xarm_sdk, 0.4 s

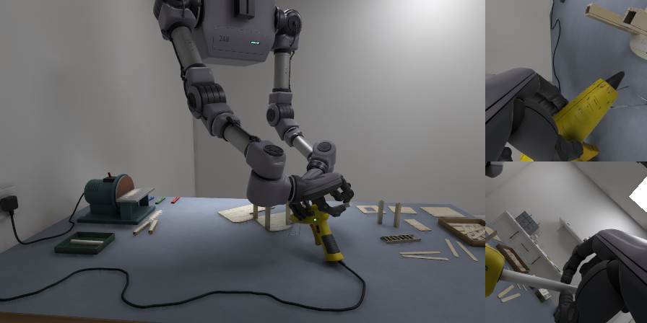R 540 36 160, 37 63 -68, 8 71 70, 0, tips 15 35 108, 22 55 109, 5 45 63, -12 43 56, -28 41 51. L 400 38 91, 57 -18 -80, 22 97 -7, 30, tips 15 -24 124, 22 -68 126, 5 -68 125, -13 -67 121, -32 -64 109. Base. Camera 980 -514 400, -85 49 -19, 50 87 0
right.set_servo_cartesian([540.2, 35.8, 159.6, 134.4, 12.6, 161.4])
right.set_gripper_position(0)
right.move_thumb(15.5, 35.3, 107.9)
right.move_index(21.5, 54.5, 109.4)
right.move_middle(5.0, 44.7, 62.9)
right.move_ring(-11.8, 43.0, 55.6)
right.move_little(-27.8, 40.5, 50.9)
left.set_servo_cartesian([399.6, 38.1, 91.1, -175.3, 36.8, 170.2])
left.set_gripper_position(262)
left.move_thumb(15.0, -23.6, 124.4)
left.move_index(22.3, -68.0, 125.5)
left.move_middle(5.0, -68.2, 125.3)
left.move_ring(-12.6, -67.5, 121.5)
left.move_little(-31.7, -64.2, 109.3)
base.move(0.0, 0.0, 0.0)

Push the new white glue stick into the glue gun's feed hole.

right.set_servo_cartesian([533.1, 36.4, 154.9, 134.4, 12.6, 161.4])
right.move_thumb(20.5, 59.3, 92.9)
right.move_index(19.5, 31.2, 90.3)
right.move_middle(5.0, 44.7, 63.9)
right.move_ring(-11.8, 42.0, 57.6)
right.move_little(-27.8, 39.5, 51.9)
left.set_servo_cartesian([399.8, 38.0, 91.4, -175.2, 36.8, 170.2])
left.set_gripper_position(128)
left.move_thumb(17.9, -54.5, 113.5)
left.move_index(22.4, -51.6, 120.6)
left.move_middle(5.0, -58.7, 122.2)
left.move_ring(-13.6, -65.5, 121.5)
left.move_little(-32.6, -62.7, 108.9)
base.move(0.1, 0.0, 0.0)
